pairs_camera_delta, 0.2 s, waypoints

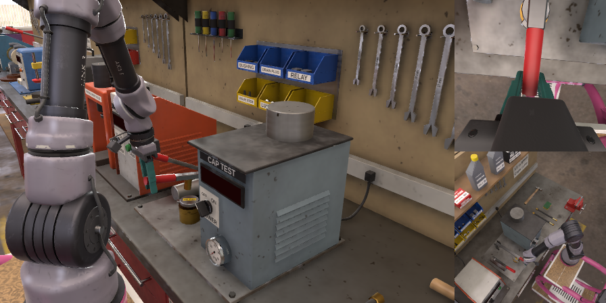R -214 99 1064, 8 91 41, 59 29 -75, 24. Camera 1542, -1 -93 -37

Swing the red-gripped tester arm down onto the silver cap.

position x=-2 y=+38 z=+12 rotation rx=-2.0 ry=-1.1 rz=+2.8 grip=-24
